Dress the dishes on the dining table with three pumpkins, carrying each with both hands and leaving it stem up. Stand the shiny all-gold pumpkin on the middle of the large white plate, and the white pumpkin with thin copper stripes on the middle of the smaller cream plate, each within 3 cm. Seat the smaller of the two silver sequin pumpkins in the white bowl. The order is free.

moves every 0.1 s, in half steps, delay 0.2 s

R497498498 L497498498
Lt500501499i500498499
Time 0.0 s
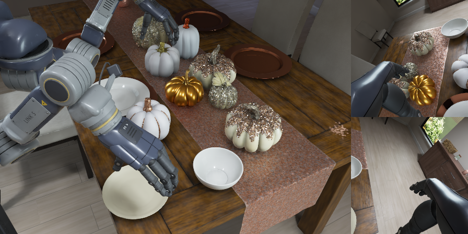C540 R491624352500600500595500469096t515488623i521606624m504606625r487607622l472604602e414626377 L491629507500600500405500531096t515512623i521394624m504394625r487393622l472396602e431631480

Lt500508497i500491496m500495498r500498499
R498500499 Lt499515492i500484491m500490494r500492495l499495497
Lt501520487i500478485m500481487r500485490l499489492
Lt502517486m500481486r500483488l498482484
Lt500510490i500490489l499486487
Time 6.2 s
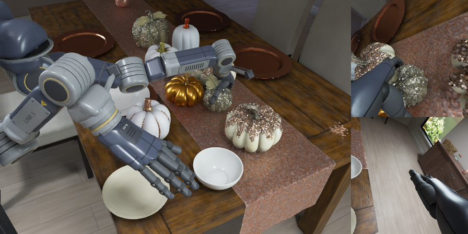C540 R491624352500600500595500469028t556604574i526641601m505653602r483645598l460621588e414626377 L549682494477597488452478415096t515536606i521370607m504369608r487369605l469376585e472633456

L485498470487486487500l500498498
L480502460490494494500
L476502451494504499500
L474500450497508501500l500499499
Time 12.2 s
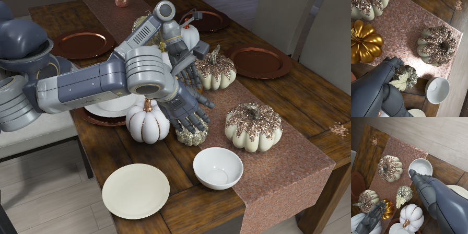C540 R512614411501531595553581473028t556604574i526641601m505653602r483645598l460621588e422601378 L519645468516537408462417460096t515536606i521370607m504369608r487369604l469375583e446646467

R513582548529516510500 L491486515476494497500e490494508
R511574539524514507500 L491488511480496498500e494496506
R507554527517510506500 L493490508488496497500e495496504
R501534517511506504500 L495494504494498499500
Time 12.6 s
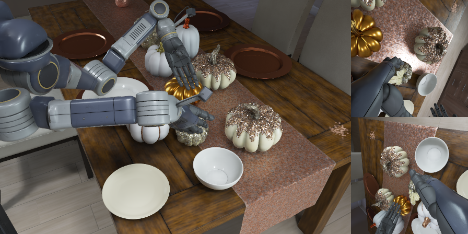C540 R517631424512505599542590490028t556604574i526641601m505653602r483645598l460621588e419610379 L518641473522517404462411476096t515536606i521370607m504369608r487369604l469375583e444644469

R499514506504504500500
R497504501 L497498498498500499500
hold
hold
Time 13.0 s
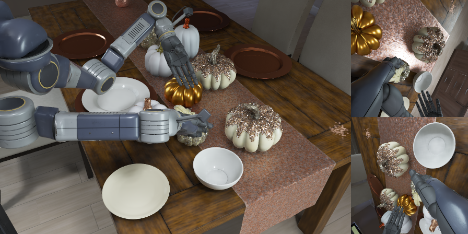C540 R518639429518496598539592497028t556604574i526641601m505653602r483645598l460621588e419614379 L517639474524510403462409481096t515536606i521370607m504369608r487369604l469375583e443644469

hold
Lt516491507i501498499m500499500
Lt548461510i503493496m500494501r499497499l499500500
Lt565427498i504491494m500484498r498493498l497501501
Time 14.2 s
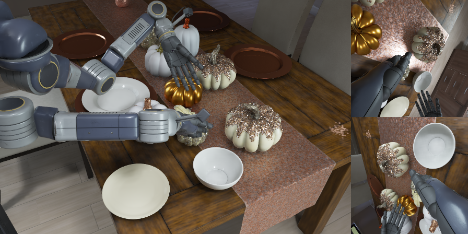C540 R518639429518496598539592497028t556604574i526641601m505653602r483645598l460621588e419614379 L517639474524509403462409482031t560398574i527357597m505347602r483355597l460377585e443644469

R496544526 L499542483495500501500e478518494
R496560535 L497558477493500500500e481530482
R494568541 L497568470494500499500e486538473
R497566540 L499566467494500499500
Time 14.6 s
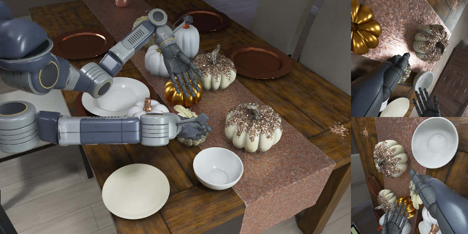C540 R518646433518496598539592497028t556604574i526641601m505653602r483645598l460621588e419617378 L517647471524507403462409484030t555396575i527357597m505347602r483355597l460377585e441646468

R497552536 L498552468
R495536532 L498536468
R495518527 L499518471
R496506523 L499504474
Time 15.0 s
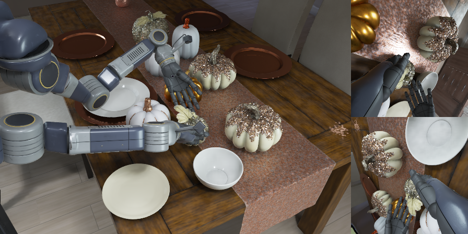C540 R518659442518496598539592497028t556604574i526641601m505653602r483645598l460621588e421622375 L517660465524503403462408488030t555396575i527357597m505347602r483355597l460377585e438655462

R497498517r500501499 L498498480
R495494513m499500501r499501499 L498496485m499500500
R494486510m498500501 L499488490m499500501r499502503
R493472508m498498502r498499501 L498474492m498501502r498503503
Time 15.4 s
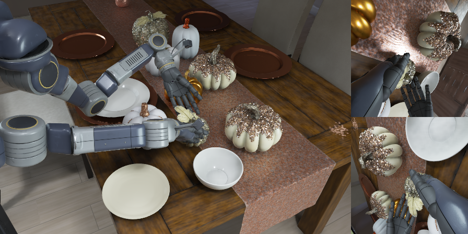C540 R518661446519497598539592495029t556604574i526641601m506655600r484647595l460621588e423623374 L517661461525505403462409486031t555396575i527357597m505345599r483352594l460377585e436658459

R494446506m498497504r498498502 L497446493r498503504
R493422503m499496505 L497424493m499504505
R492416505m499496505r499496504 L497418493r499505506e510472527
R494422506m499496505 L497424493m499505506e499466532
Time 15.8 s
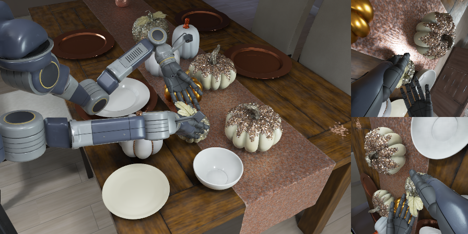C540 R518654446519498598539592495029t556604574i526641601m504656599r482647595l460621588e422621375 L517653460525505403462409485031t555396575i527357597m504344598r482351593l460377585e437657460

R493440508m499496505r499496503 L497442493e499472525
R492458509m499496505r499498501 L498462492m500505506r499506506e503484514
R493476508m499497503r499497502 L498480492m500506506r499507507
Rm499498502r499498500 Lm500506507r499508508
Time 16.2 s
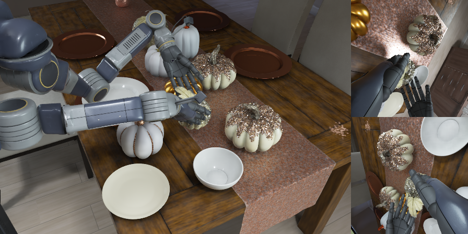C540 R518640446519499598539592494029t556604574i526641601m504654601r482645597l460621588e421614378 L517640460525506403462409485031t556396575i527357597m504344599r482352594l460377585e438650466

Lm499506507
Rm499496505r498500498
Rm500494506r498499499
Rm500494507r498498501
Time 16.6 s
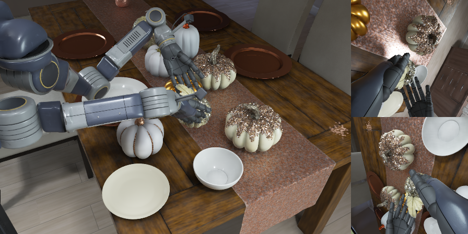C540 R518639446519499598539592494029t556604574i526641601m504656599r482647594l460621588e421613378 L517638460525506403462409485030t556396575i527357597m504347602r482355597l460377585e438649467

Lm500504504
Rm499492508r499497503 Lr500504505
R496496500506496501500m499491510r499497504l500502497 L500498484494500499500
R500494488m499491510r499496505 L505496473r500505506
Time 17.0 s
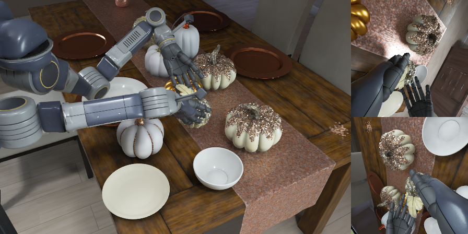C540 R518639446519499598539592494030t556604574i526641601m505657598r482647592l460621588e421613378 L517638460525506403462409485030t556396575i527357597m504347603r482356597l460377585e438650467

R506494471506494501500m498492509r499496505 L511496455494498499500m500503504
R512494456506492501500m498491509r499496505 L516498438494496499500m500503503
R521496438506490501500m498491509r499497505 L522498417493494500500
R527494423507486500500m498491509r499497505e547492472 L527496404493494500500
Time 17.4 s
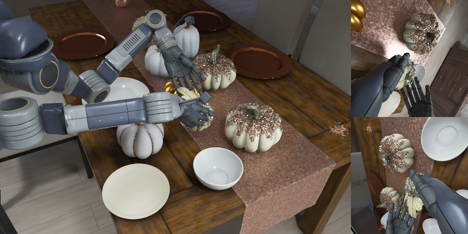C540 R521639440517499599539592494029t556604574i526641601m505655600r482646594l461621588e422613377 L519638455528505404462409484030t556396575i527357597m504347602r482355597l460377585e438652465

R531494414509486501500m498491510r499496505 L530496395494492499500m500503503
R532494412508486502500m498491510r500496505 L531498390494492499500
R530500415506486501500m497491509r500496505 L529502394494492499500r500506507e508524463
R526504425506486501500m497492508r500496505 L528508403494492499500e504522465
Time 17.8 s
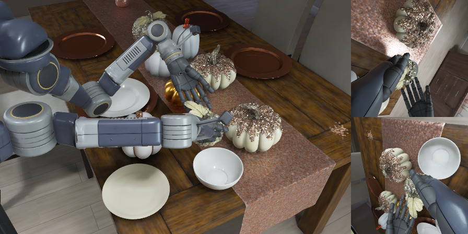C540 R528639421511499599539592497028t556604574i526641600m505653602r482645596l461621588e431612372 L526638436534506406464409481030t556396575i527357597m505347602r482355597l460377585e440658458

R521516438508488502500r500496505 L523518416494494499500e503524464
R514528450509490501500r500497504 L517530429494496499500r500506506e497526463
R506542471507492500500m497494506 L512544449r500505506
R499554490506494501500m496494506 L506556466492500498500r500506506
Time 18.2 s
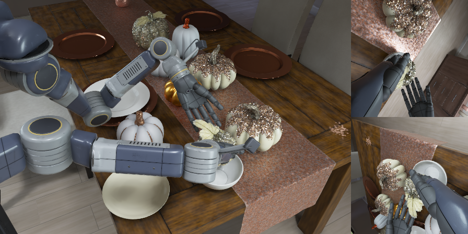C540 R535642403504499600539592499027t556604574i526641600m505652604r482644598l461621588e443613361 L532642419540506409465409479030t556396575i527357597m505347602r482354597l460377585e441662451

R493554503r499498502 L501558482
R490546508m496495506r500497503 L498550487r500508508
R489530510m496495506 L497532489r499508508
R491516511m497494506r500498503 L497518489m499503504
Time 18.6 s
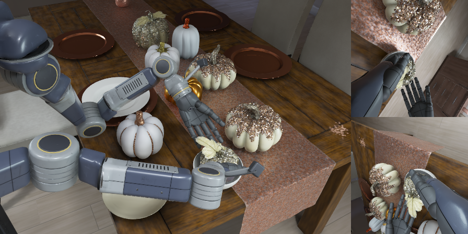C540 R537654399502499600540592500028t556604574i526641600m505652603r482645598l461621588e446618355 L534654414541505409465409479030t556396575i527357597m505346601r483354596l460377585e437668443

Rm497495506 Lm499503504
Rr500498502
Rm497495505r500494506 L500500488
Rr500493507
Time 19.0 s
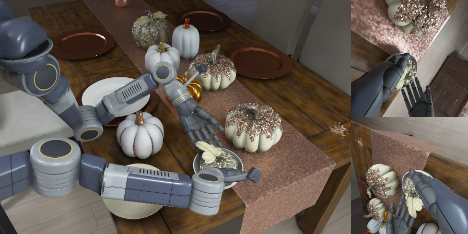C540 R537657399502499600540592500028t556604574i526641600m504654602r482646597l461621588e447621354 L533657414542505409465409479030t556396575i527357597m505347602r483355597l460377585e435669441

Rr500498502 L498498487494502499500m499502503
R490496513m497495504r500500499 Lr499507508
Rr500500498 Lm498503503
Rm497497502r499500498 L499498490m498506506
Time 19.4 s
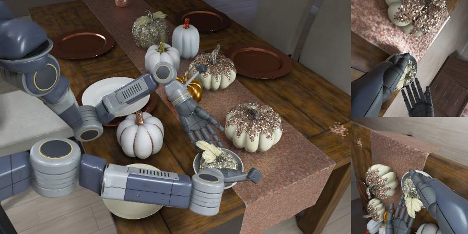C540 R537658399502500600540592500027t556604574i526641600m504651605r483643600l461621587e447621354 L534658414542506409465409478030t556396575i527357597m505346602r483355597l460377585e435669441

R491498507r499500498 L496500495m498506505r499507508
R493500500m496496503r499499498 L496502500m499502502r499508508
R494502494m497496504r500499498 L495502504r499508507
R496502488r500500497 L495500509m499501500r499508507
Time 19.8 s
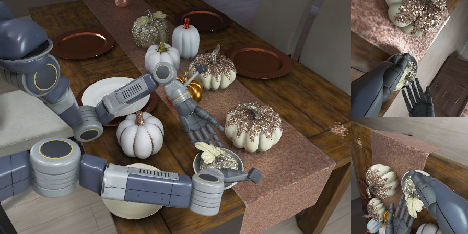C540 R537658399502499600540592500027t556604574i526641600m504651604r482644599l461621587e447621354 L533658415542506409465409478029t556396575i527357597m504349604r482356599l460377585e435669441

R497498486r499503495 L497496510m499499499r499505504
R499488483m497499502r498506493l499502497 L496486514r499502502
R501470475m498499501r498507493 L492468521m500495495
R503452464m501504497r498508492 L490450529r500495496e512480535
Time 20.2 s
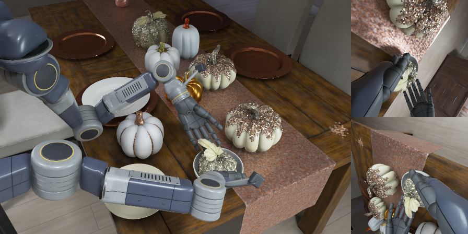C540 R537657397501497600539592503026t556604574i526641600m502649606r483640601l461622587e448621352 L533657417541504409465409481028t556396575i527357597m503351607r481362604l460377585e435669441

R505430456m503505495r500502499 L489432538m501497496r501493493
R506420455e515456490 L489422542m501499499
R505426456r501498504 L490426540
R503438464m501500500r501498503 L490438532
